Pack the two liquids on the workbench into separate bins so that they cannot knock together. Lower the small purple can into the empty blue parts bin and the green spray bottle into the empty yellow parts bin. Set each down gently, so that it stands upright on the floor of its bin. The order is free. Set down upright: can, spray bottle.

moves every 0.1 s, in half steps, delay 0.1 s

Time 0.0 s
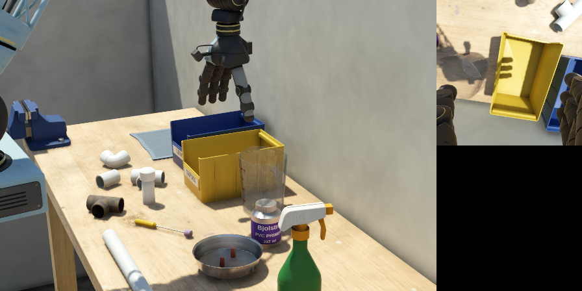C521 R498632691500600500451500587152t500408676i530590678m500590678r470590678e427500625

hold
R502500493500496500500t500503500i500497500m500497500r500497500
R506502479500490500500t500507500i500493500m500493500r500493500
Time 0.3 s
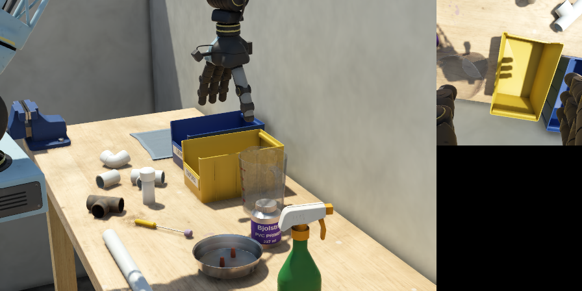C521 R498633691500600500451500587152t500408676i530590678m500590678r470590678e427500625

R513506458500482500500t500510500i500490500m500490500r500490500
R520510439500474500500t500510499i500490499m500490499r500490499
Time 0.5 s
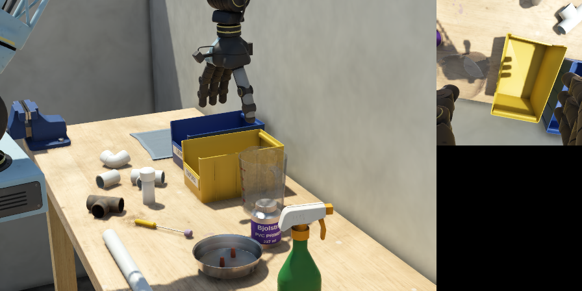C521 R499633688500600500447500585148t500413677i530585679m500585679r470585679e428499624

R523514423500468500500t500509499i500490499m500490499r500490499
R527516411500464500500t500507500i500490500m500490500r500490500
